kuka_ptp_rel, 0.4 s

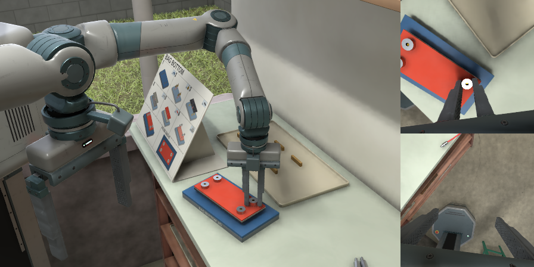R joints 119 30 -102 112 -66 84 -102, 512 -102 352, 0 0 -100, 0 -100 0, 128. L joints 85 64 -105 111 81 -73 165, 525 394 61, 0 0 -100, 90 44 0, 22. Torso joints 736. Camera 969 -434 809, -51 70 -50, 82 56 -5

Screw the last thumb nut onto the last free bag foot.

R: PTP_REL {A1 -0.14, A2 0.01, A3 -0.08, A4 0.12, A5 -0.18, A6 -0.14, A7 0.08}
L: PTP_REL {A1 0.52, A2 0.28, A3 -1.24, A4 0.48, A5 -0.31, A6 0.87, A7 -46.93}
L: GRIP(0.0)
SET_torso({t1 1.8})
